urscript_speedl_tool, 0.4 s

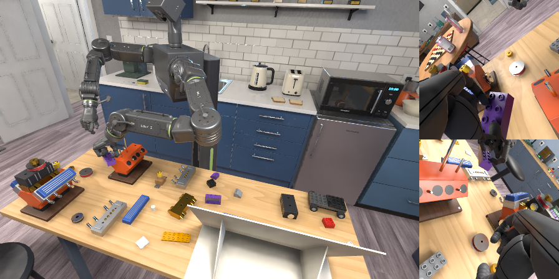R -525 498 872, -1 100 3, 15 3 -99, 19, tips 13 17 90, 14 62 91, 5 36 62, -8 34 55, -18 33 50. L -377 493 663, 1 100 -1, 100 -1 -8, 16, tips 14 -19 91, 14 -58 92, 5 -38 53, -9 -36 47, -18 -35 43. Base. Camera 1508, 2 51 86, 100 -4 0

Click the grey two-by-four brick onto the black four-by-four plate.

speedl(in_tool([0.055, -0.009, 0.180, 0.03, 0.00, -0.85]), a=5) # right
rq_move(192) # right
set_thumb([0.002, 0.001, 0.002]) # right
set_index([0.000, 0.000, 0.000]) # right
set_middle([0.000, 0.000, 0.000]) # right
set_ring([0.000, 0.000, 0.000]) # right
set_little([0.000, 0.000, 0.000]) # right
speedl(in_tool([0.007, 0.008, -0.031, 0.01, 0.01, -0.22]), a=5) # left
rq_move(251) # left
set_thumb([0.000, 0.000, 0.000]) # left
set_index([0.000, 0.000, 0.000]) # left
set_middle([0.000, 0.000, 0.000]) # left
set_ring([0.000, 0.000, 0.000]) # left
set_little([0.000, 0.000, 0.000]) # left
set_base([0.000, 0.000, 0.000])
